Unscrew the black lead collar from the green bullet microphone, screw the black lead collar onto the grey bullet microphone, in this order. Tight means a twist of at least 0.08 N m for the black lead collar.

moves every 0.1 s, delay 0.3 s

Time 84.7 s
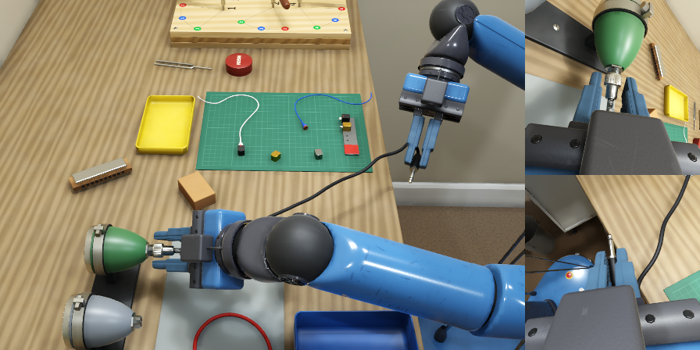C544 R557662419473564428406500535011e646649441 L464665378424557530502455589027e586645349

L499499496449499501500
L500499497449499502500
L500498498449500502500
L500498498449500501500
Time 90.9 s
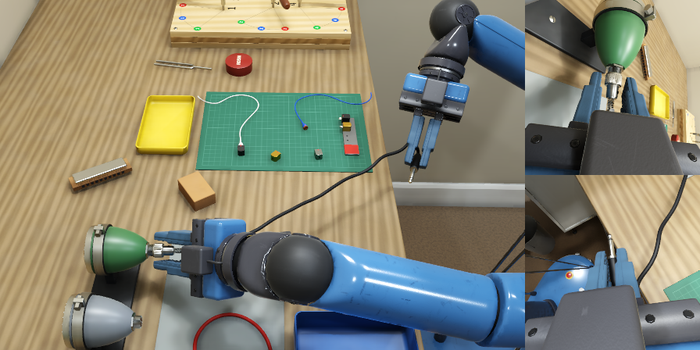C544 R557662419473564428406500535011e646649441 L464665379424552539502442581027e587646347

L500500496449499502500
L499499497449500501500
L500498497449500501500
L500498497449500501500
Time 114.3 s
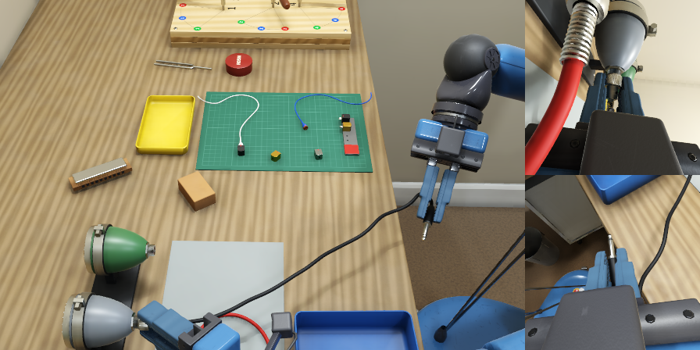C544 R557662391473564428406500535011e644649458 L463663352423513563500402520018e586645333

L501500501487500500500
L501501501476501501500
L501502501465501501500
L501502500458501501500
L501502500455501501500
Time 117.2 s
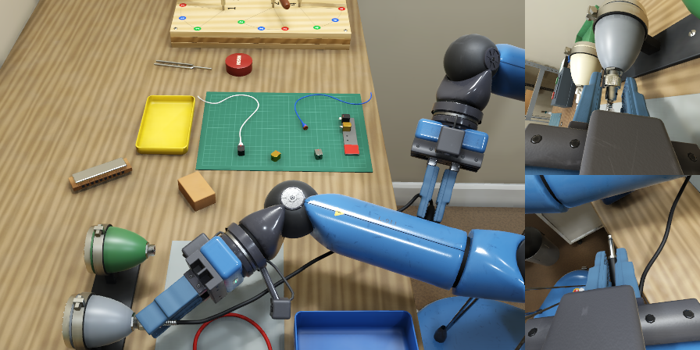C544 R557662391473564428406500535011e644649458 L463664348423537447500582557027e585644353

L500501504550500499500
L500501504550501499500
L500500504550501499500
L501499503550500499500
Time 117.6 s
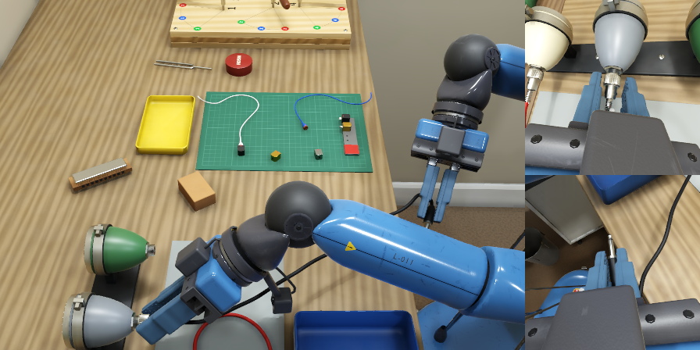C544 R557662391473564428406500535011e644649458 L464665350424563487500520598027e586646346

L501499503549500499500
L500499503548500499500
L500499502547500499500
L500498501542500500500
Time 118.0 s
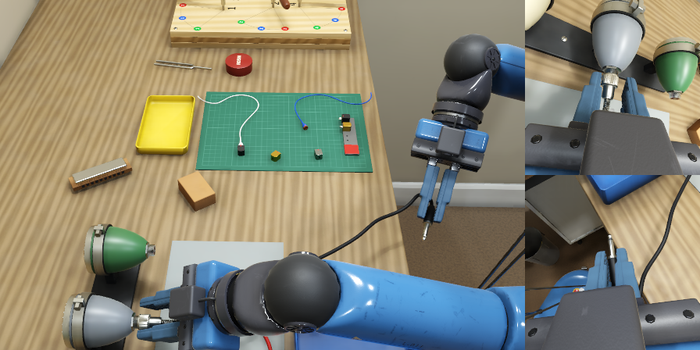C544 R557662391473564428406500535011e644649458 L464664352424555534500447585027e587646337

L500497500534500500500
L501498500523500500481
L501499500510500500500
hold
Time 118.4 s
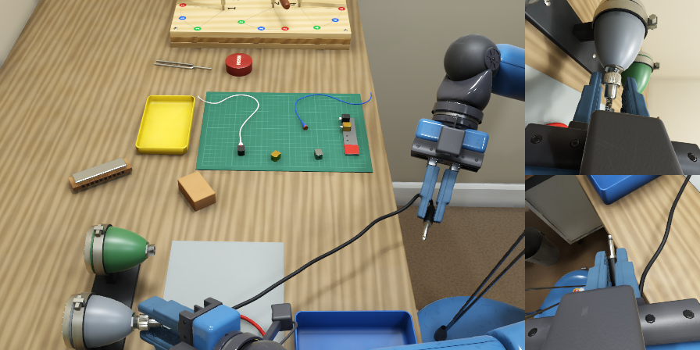C544 R557662391473564428406500535011e644649458 L463663352424522561500406534027e586646333

hold
hold
hold
L500499501494500500500
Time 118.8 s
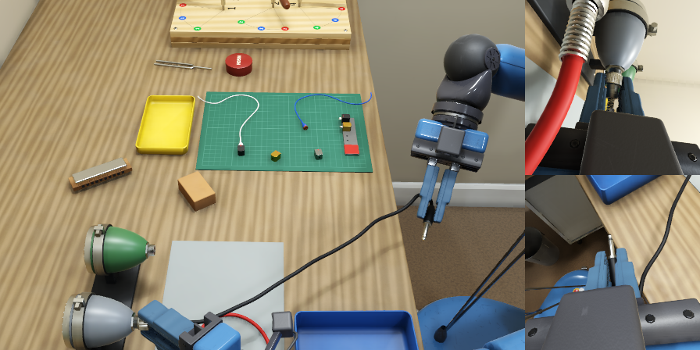C544 R557662391473564428406500535011e644649458 L464663352424513563500402520018e586645333

L500500501483500501500
L500501501471501501500
L500502501461501501500
L500501500456500501500
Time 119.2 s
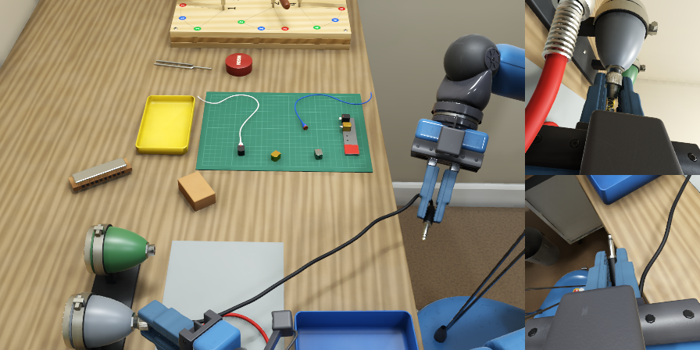C544 R557662391473564428406500535011e644649458 L464664352423521561500405532018e587646333

L500501499454501501500
L500501499453501501500
L500500499452501501500
L500499498451501501500
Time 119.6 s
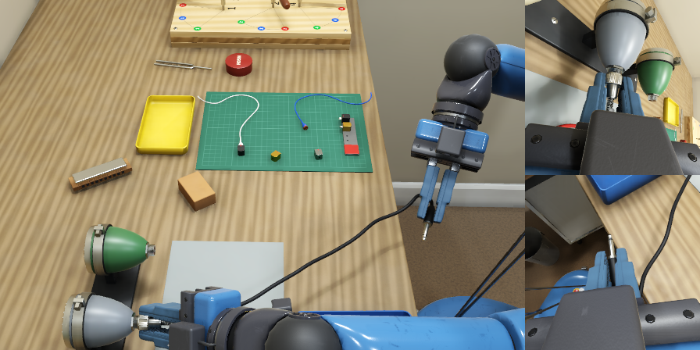C544 R557662391473564428406500535011e644649458 L464665351424554535499445583018e587646338

L500499498451501501500
L500498498450501501500
L500497499450501500500
L500497499450501500500
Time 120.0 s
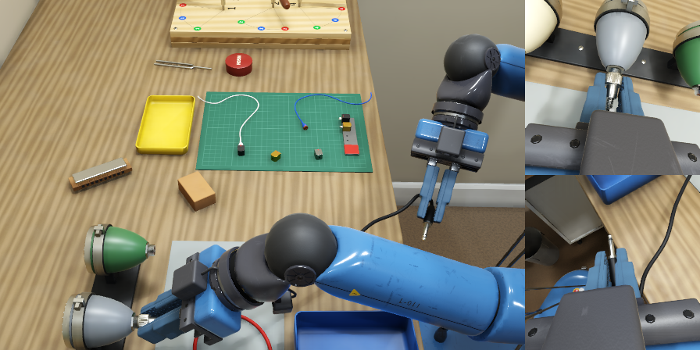C544 R557662391473564428406500535011e644649458 L464665350424563488499517599018e586646346

L500496499450502500500
L500496500453502500500
L500496501462501499500
L500497502473501499510
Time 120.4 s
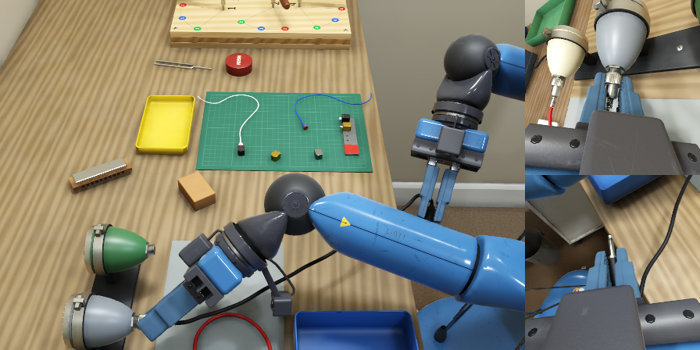C544 R557662391473564428406500535011e644649458 L464664348424537447499581559018e584644354

L500498503486501499509
L500498503
hold
L500499502500501500500
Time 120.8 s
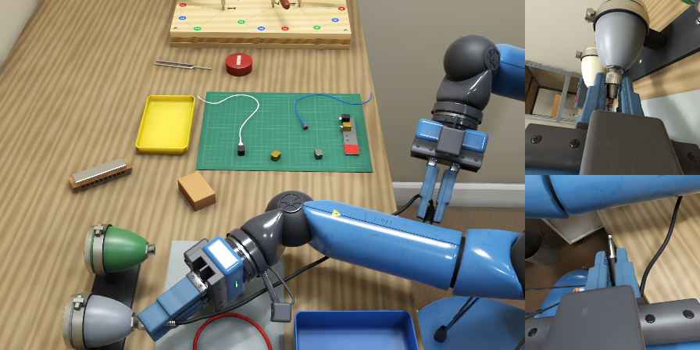C544 R557662391473564428406500535011e644649458 L464663348424513437499598520018e582642357

hold
L500501499504500499500
L500501499514500499500
L500502500526500500500
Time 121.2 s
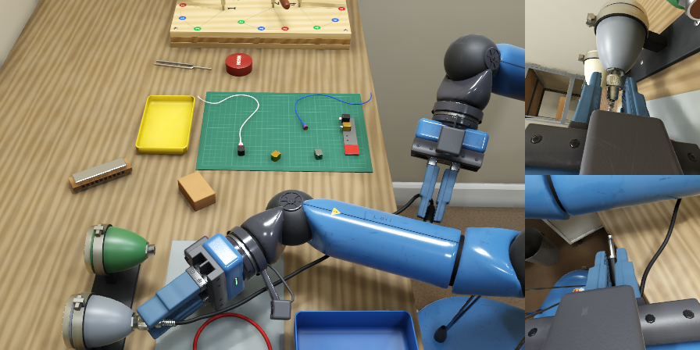C544 R557662391473564428406500535011e644649458 L463663349423512437500598520027e582642357

L500503501539500500500
L501503502547500499500
L500502503549500499500
L500502504550500499500
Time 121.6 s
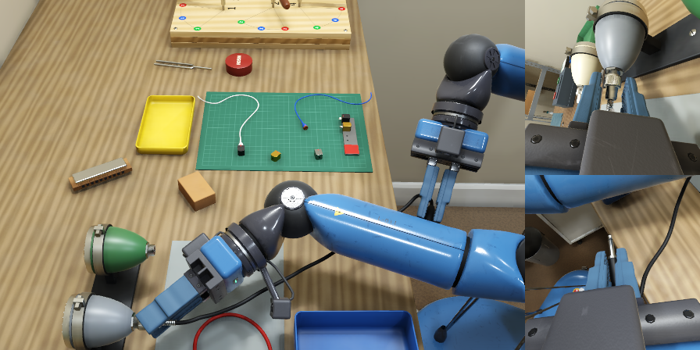C544 R557662391473564428406500535011e644649458 L463664349423535446500583555027e584644354

L500502504550501499500
L500501504550501499500
L500500504550500499500
L500500503550500499500
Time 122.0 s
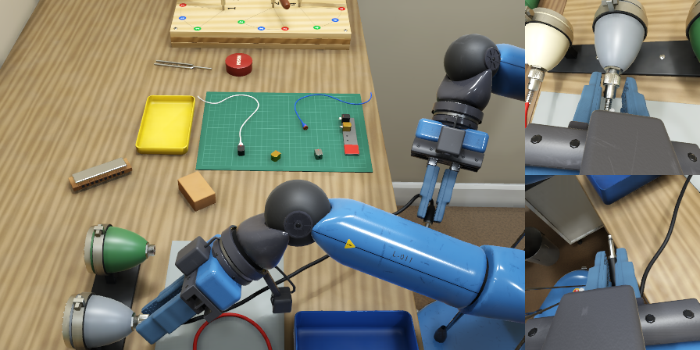C544 R557662391473564428406500535011e644649458 L463665350423563486500522598027e586645347

L500499503550501499500
L501499503548501499500
L501499502547500499500
L500499502546500499500
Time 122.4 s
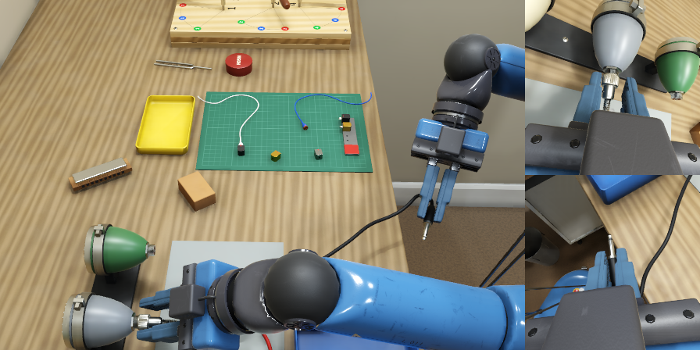C544 R557662391473564428406500535011e644649458 L463664352424555533500448586027e587646338

L500497501539500500500
L500497500530500500500
L500498500518500500500
hold
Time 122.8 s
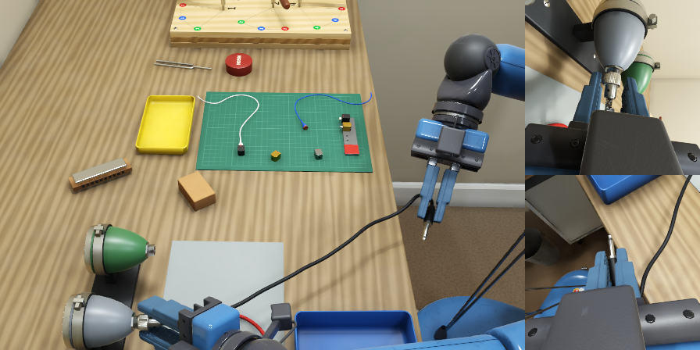C544 R557662391473564428406500535011e644649458 L463663352424523560500406535027e586646333

hold
L501500500500500500481
hold
L500500500
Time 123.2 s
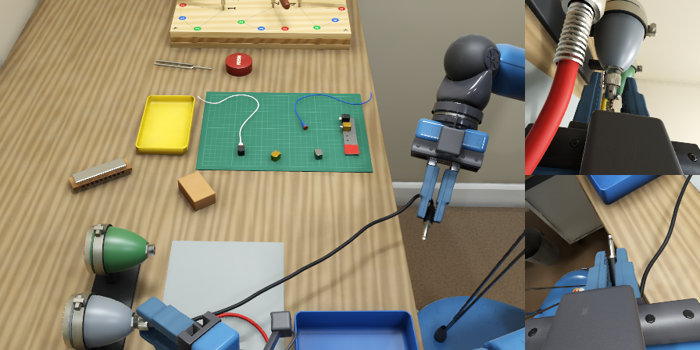C544 R557662391473564428406500535011e644649458 L463663352424513563500402520027e586645333

hold
hold
hold
L500499501498500500500
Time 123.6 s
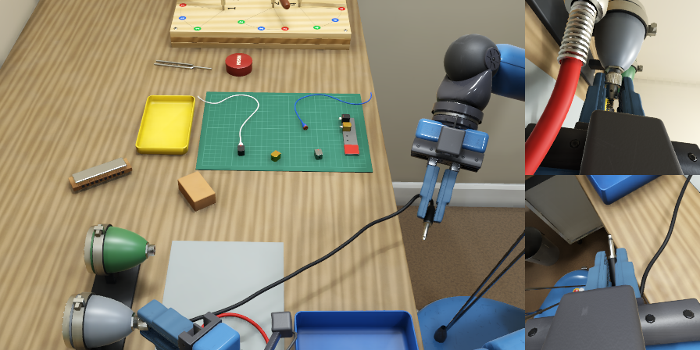C544 R557662391473564428406500535011e644649458 L463663352424513563500402520018e586645333

L500499501489500500500
L500500501478500500500
L500501501467501501500
L500502500459501501500
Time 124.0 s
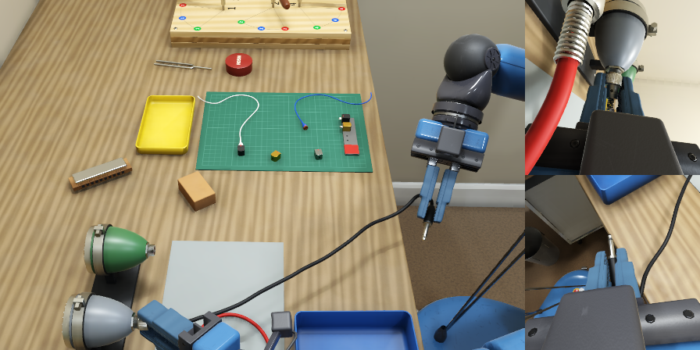C544 R557662391473564428406500535011e644649458 L463663352424518562500404527018e586645333

L500501500455501501500
L500501499454501501500
L500500499453501501500
L500500499451501501500
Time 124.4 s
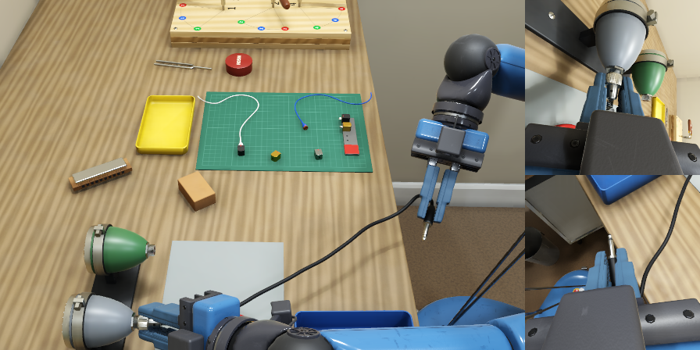C544 R557662391473564428406500535011e644649458 L463664351424550541499436577018e587646337

L500499498450501501500
L500498498450501501500
L500498498450501501500
L500497499450501500500
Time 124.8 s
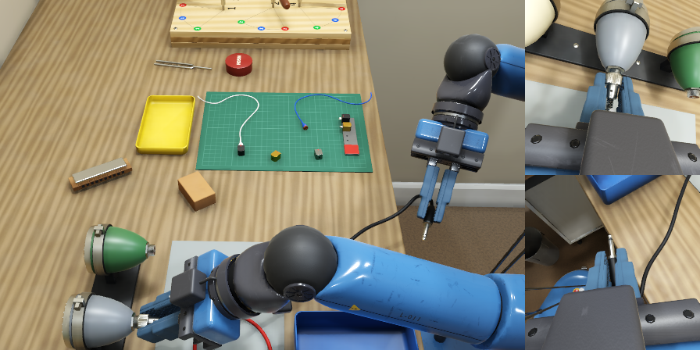C544 R557662391473564428406500535011e644649458 L463665350424564496499506600018e586646345

L500497499451501500500
L500496500451501500500
L500496501456501499500
L500496502465501499510
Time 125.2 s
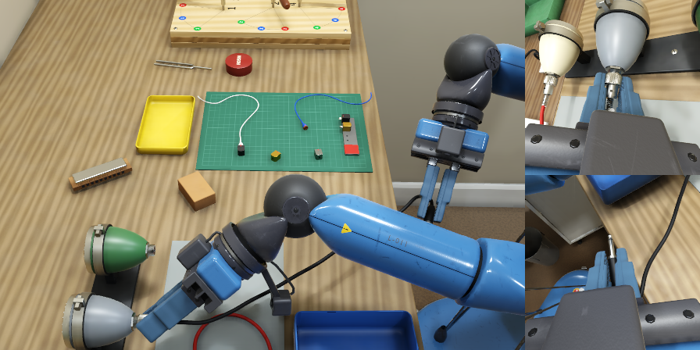C544 R557662391473564428406500535011e644649458 L463664348424543452499573568018e584644353

L500497502478502499509
L500498503491502499500
hold
hold
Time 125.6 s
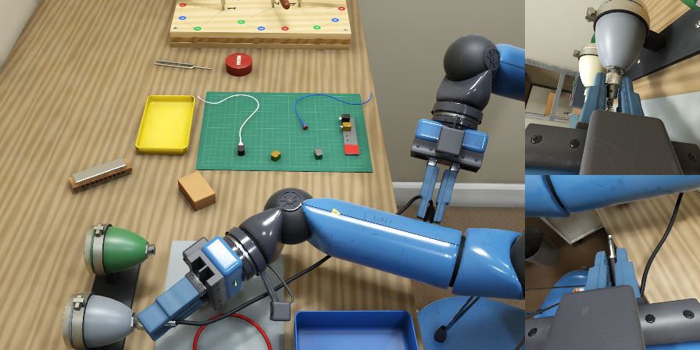C544 R557662391473564428406500535011e644649458 L463663348424513437499598521022e582642357

L500501499507500499500
L500502499519500499500
L500502500532500500500
L501502501543500500500
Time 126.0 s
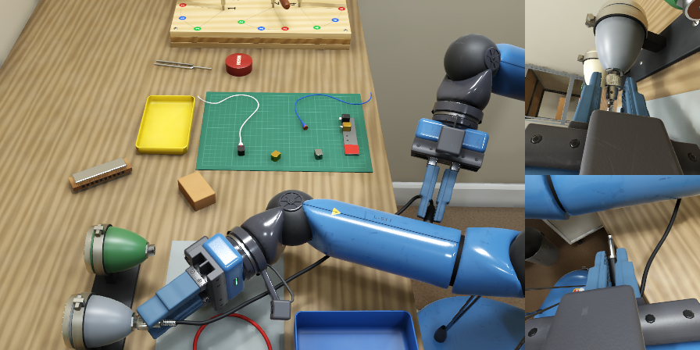C544 R557662391473564428406500535011e644649458 L463663349423516438500597524027e582643357

L501502502548500499500
L500502503550500499500
L500503504550500499500
L500502504550501499500
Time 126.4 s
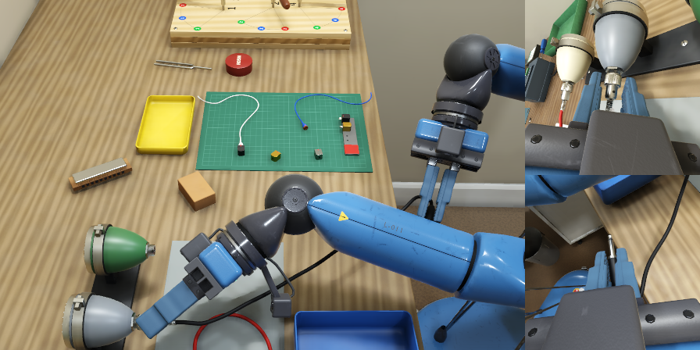C544 R557662391473564428406500535011e644649458 L463664349423548458500566575027e585645352

L500500504550501499500
L500500504550500499500
L500500504550500499500
L500499503549501499500
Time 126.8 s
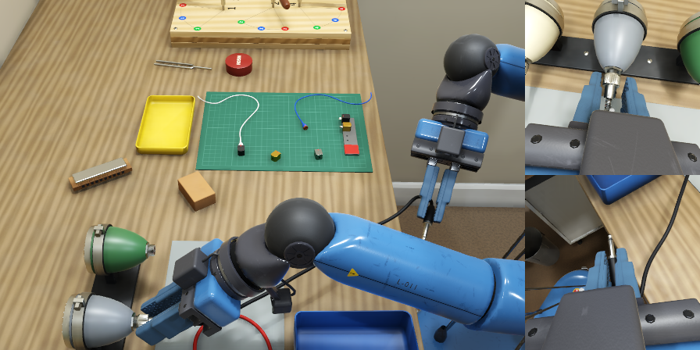C544 R557662391473564428406500535011e644649458 L463664351423564503500495600027e586646344

L501499503548501499500
L501499502547500499500
L500498501543500499500
L500497500536500500500
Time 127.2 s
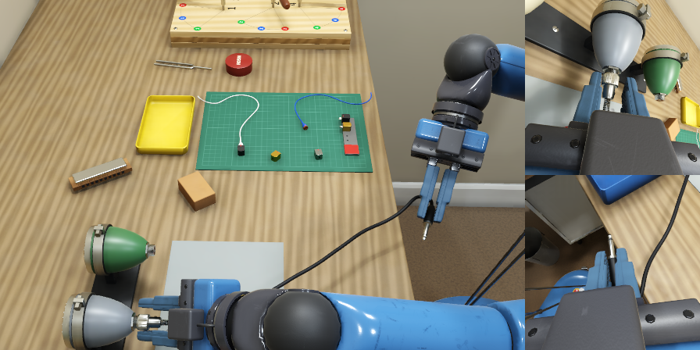C544 R557662391473564428406500535011e644649458 L463664352424545546500428570027e587646336

L501498500526500500481
L500499500512500500500
L500499500503500500500
hold
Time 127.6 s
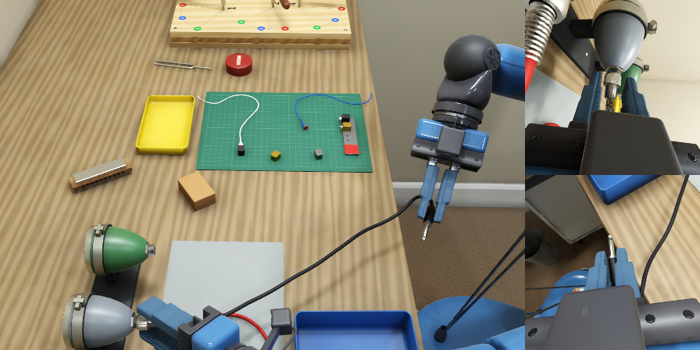C544 R557662391473564428406500535011e644649458 L463663352424515563500403523027e586645333

hold
hold
L501499501496500500500
L501500501485500500500
L501501501473501501500
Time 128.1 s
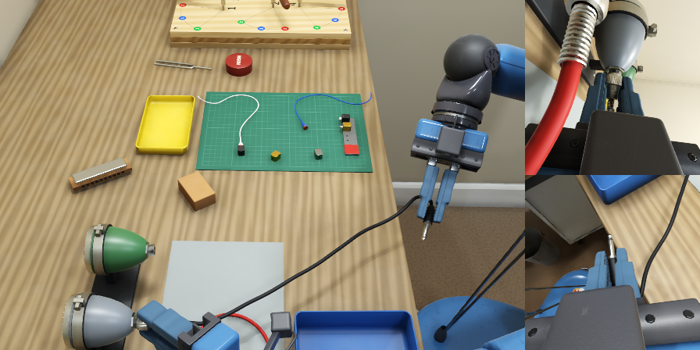C544 R557662391473564428406500535011e644649458 L463663352424513563500402520018e586645333

L501502501463501501500
L501502500457500501500
L501501499454501501500
L500501499453501501500
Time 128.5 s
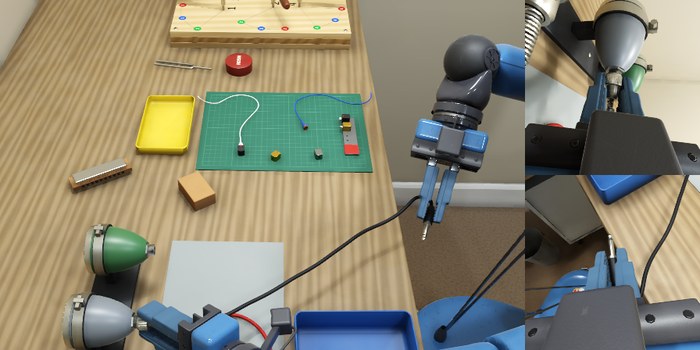C544 R557662391473564428406500535011e644649458 L463664352424531556500412548018e587646335

L500501499452501501500
L500500498451501501500
L500499498450501500500
L500498498450501500500
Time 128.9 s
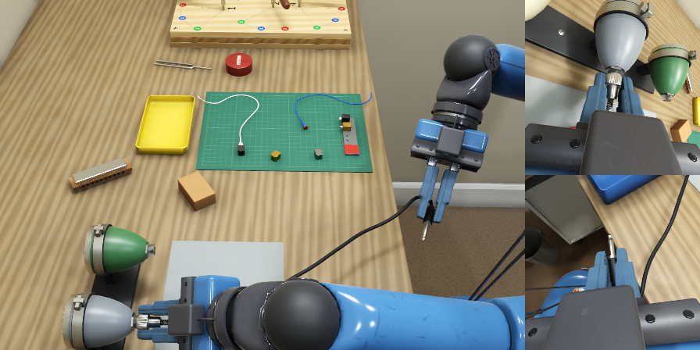C544 R557662391473564428406500535011e644649458 L463665351423561522499466594018e586646341

L500498498451501500500
L500497499450501500500
L500497499450501500500
L500496500452501500500
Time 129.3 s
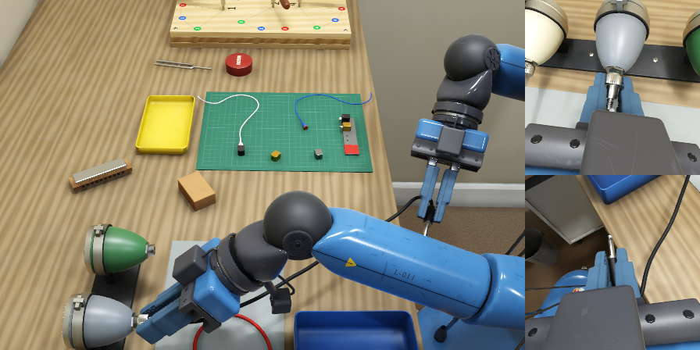C544 R557662391473564428406500535011e644649458 L463665349424559473499541591018e585645350

L500496501460501499500
L500497502470501499510
L500498502483501499509
hold
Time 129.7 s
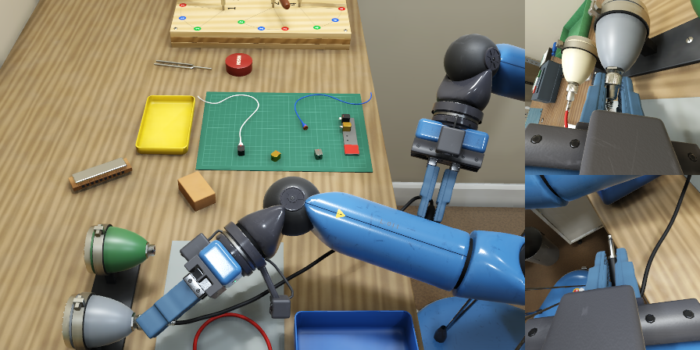C544 R557662391473564428406500535011e644649458 L463664348424525440499592540018e583643356

hold
L501500501502501499500
L501501500512501499500
L500502499524500499500
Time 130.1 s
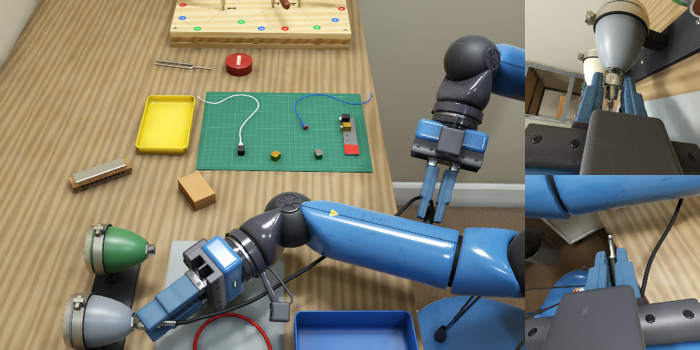C544 R557662391473564428406500535011e644649458 L463663349424512437499598520027e582642357

L500502500536499500500
L500503502545500499500
L500503502550500499500
L500502503551500499500
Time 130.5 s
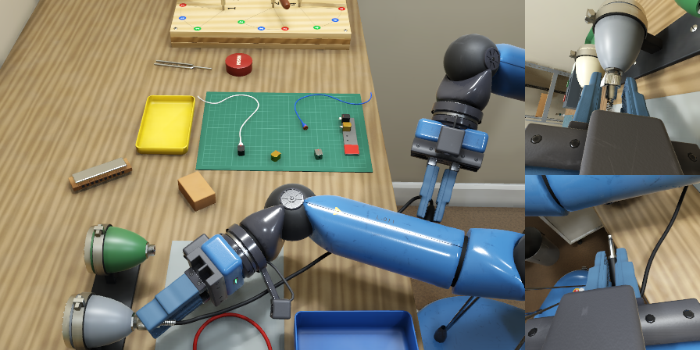C544 R557662391473564428406500535011e644649458 L463664349423529442500590545027e584644355

L500502504550501499500
L500501504550501499500
L500500504550500499500
L500500504550500499500
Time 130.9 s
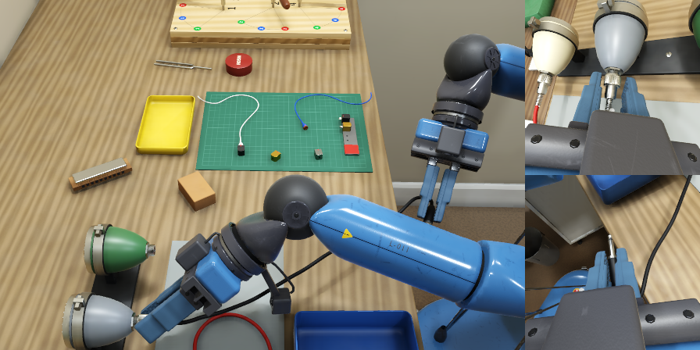C544 R557662391473564428406500535011e644649458 L463665350424560478500535594027e585645347

L500499503550500499500
L500499502549500499500
L501499502547500499500
L501499502546501500500
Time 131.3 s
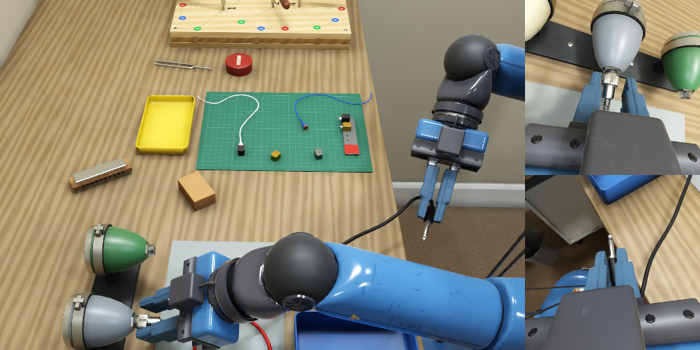C544 R557662391473564428406500535011e644649458 L463664352424559526500460592027e586646339

L500498501540500500500
L500497500533500500500
L500498500521500500500
hold
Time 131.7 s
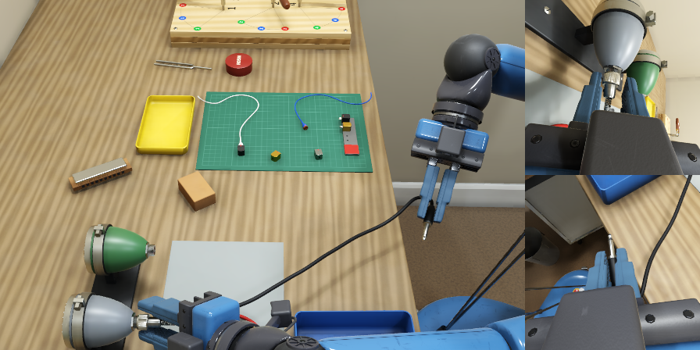C544 R557662391473564428406500535011e644649458 L463664352424528558500410544027e586646334

L500499500501500500500
hold
L500499500500500500481
hold
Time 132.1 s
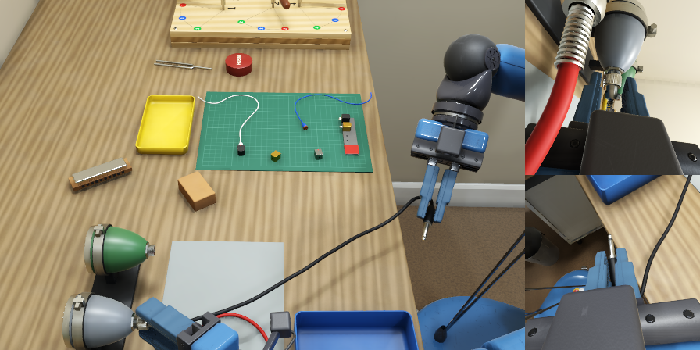C544 R557662391473564428406500535011e644649458 L463663352424513563500402520027e585645333

hold
L501500501
hold
hold
hold
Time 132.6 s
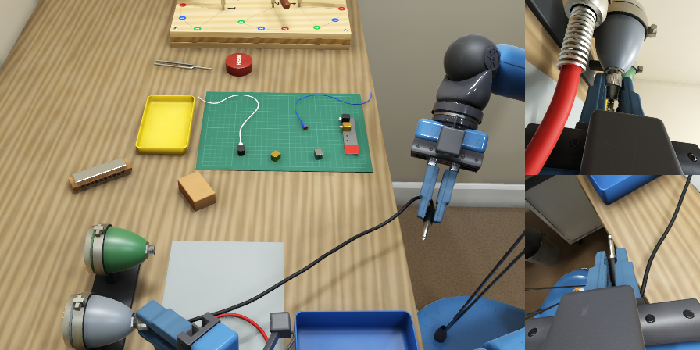C544 R557662391473564428406500535011e644649458 L463663352423513563500402520018e585645333

L501499501492500500500
L501500501480500500500
L501501501468501501500
L501502501460501501500
L501502500455501501500
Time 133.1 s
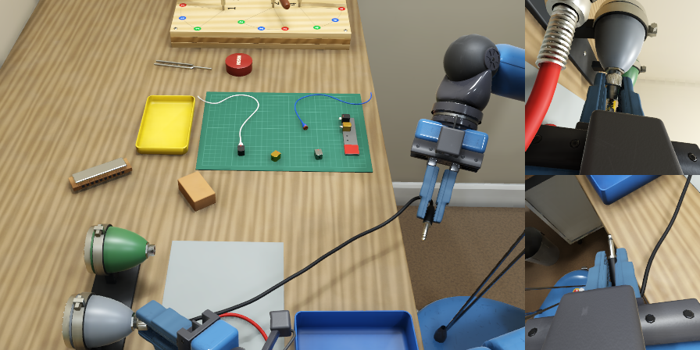C544 R557662391473564428406500535011e644649458 L463664352423522560500406534018e586646333

L501501499454501501500
L501501499453501501500
L500500499451501501500
L500500498450501500500
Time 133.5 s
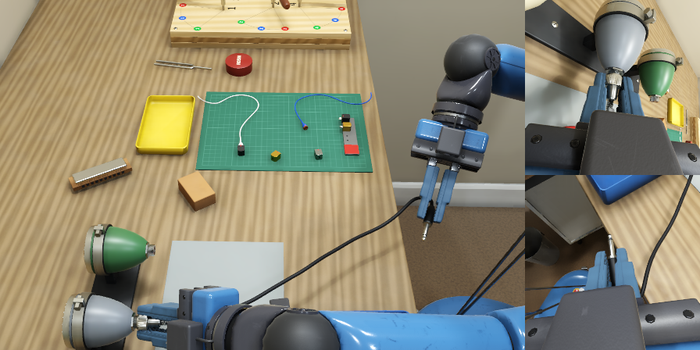C544 R557662391473564428406500535011e644649458 L463665351423555534500447585018e587646338

L500499498450501500500
L500498498451501500500
L500498499450501500500
L500497499450501500500
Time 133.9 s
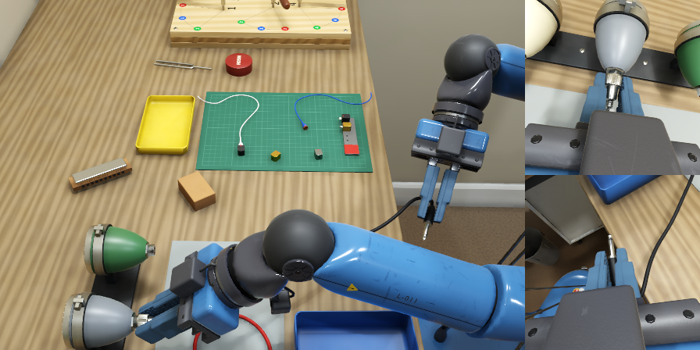C544 R557662391473564428406500535011e644649458 L463665350424563486499521598018e585645347

L500497499450501500500
L501496500454501500500
L500496501464501499500
L500497502476501499510
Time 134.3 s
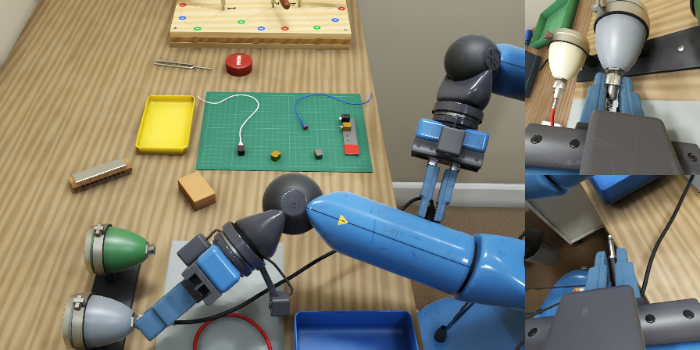C544 R557662391473564428406500535011e644649458 L463664348424535446499583556018e584644355

L500498502488501499509
hold
hold
L501500501
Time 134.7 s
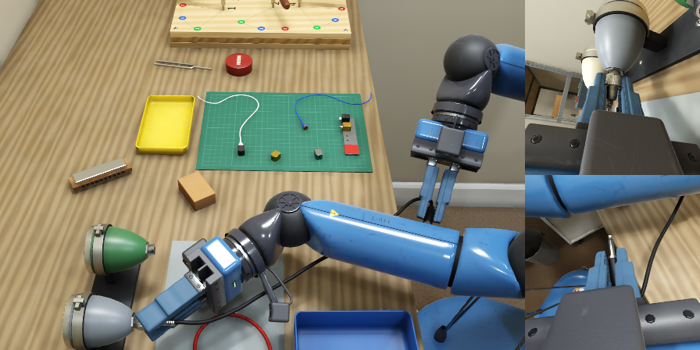C544 R557662391473564428406500535011e644649458 L463663348424512437499598520019e581642357

hold
L500500499506500500500
L500501499517500500500
L501502500529500499500
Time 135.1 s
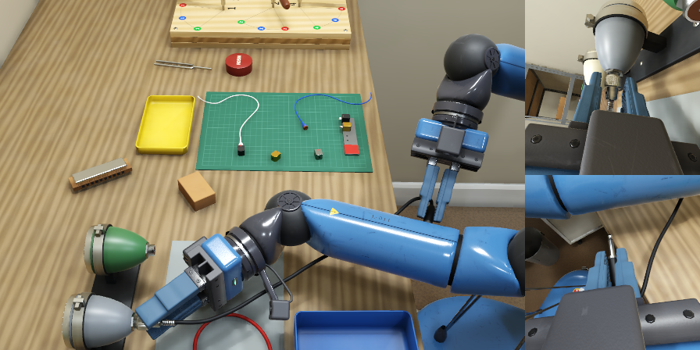C544 R557662391473564428406500535011e644649458 L463663349423513437500598520027e582642357

L501502501540500499500
L500503502547500499500
L500503503550500499500
L500502504550500499500
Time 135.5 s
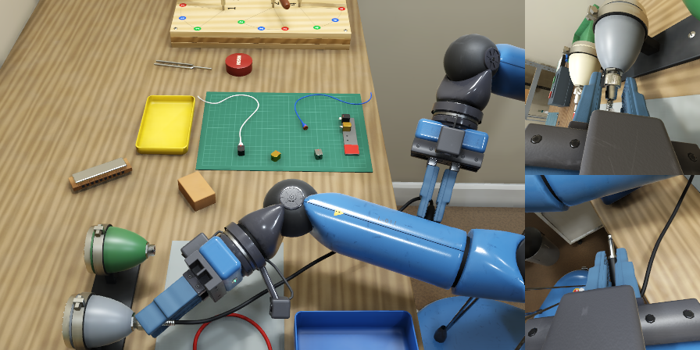C544 R557662391473564428406500535011e644649458 L463664349424537448500581558027e584644354

L500501504550501499500
L500500504550501500500
L500500504551500499500
L500500504550500499500
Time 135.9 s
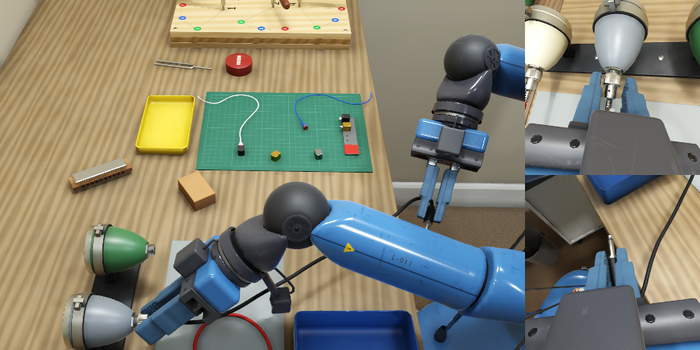C544 R557662391473564428406500535011e644649458 L463665350424563488500518598027e585645346

L500499503549500499500
L501499503548501499500
L501499503547501499500
L500499502544500499500
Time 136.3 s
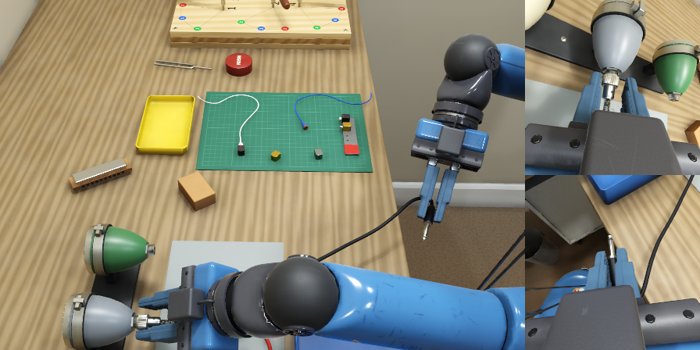C544 R557662391473564428406500535011e644649458 L463664352423554535500445584027e586646338

L500498500538500500500
L500497500528500500481
L500498500515500500500
hold
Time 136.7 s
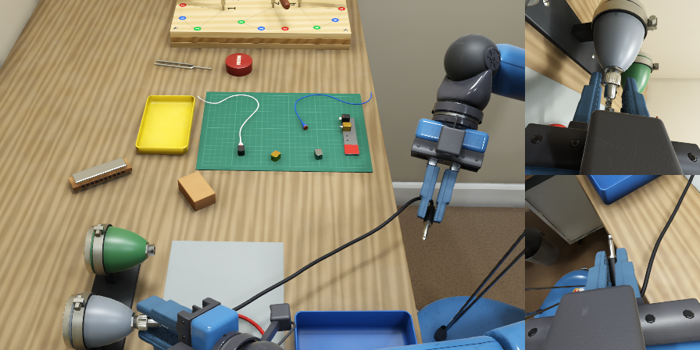C544 R557662391473564428406500535011e644649458 L463663352424521561500406533027e586645333

hold
hold
hold
L501499500497500500500
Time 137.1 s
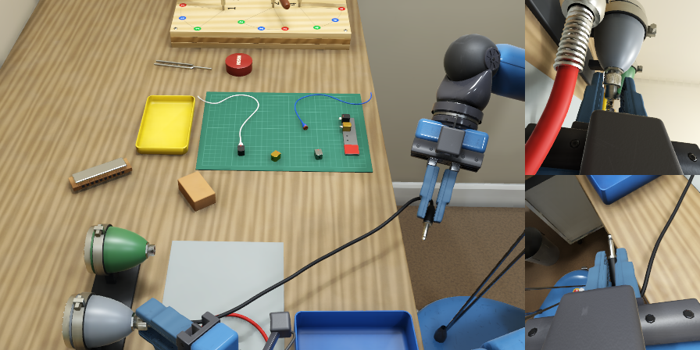C544 R557662391473564428406500535011e644649458 L463663352424513563500402520018e585645333

L501500501487500500500
L501500501476500500500
L501501501465500501500
L501501500458501501500
